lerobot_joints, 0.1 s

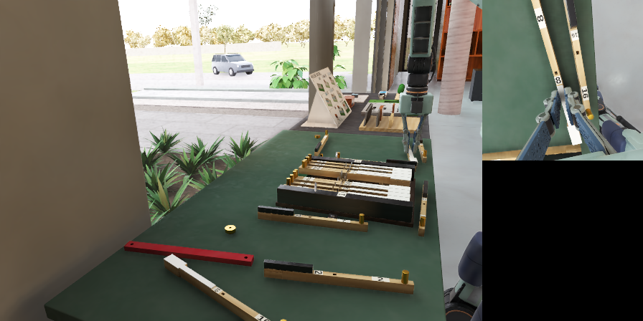R joints 45 51 -23 105 36 31 -10, 243 -432 23, 0 0 -100, -99 -12 0, 10. Torso joints 444. Base. Camera 243 867 405, 42 -85 -32, -90 -43 -5
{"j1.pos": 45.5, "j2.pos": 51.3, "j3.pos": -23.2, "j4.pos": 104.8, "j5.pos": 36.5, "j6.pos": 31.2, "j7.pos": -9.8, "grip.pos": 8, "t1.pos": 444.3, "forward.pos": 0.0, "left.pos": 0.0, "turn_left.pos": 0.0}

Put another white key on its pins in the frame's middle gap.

{"j1.pos": 45.3, "j2.pos": 51.0, "j3.pos": -23.4, "j4.pos": 104.9, "j5.pos": 36.3, "j6.pos": 31.4, "j7.pos": -9.7, "grip.pos": 0, "t1.pos": 444.4, "forward.pos": 0.0, "left.pos": -0.2, "turn_left.pos": 0.0}
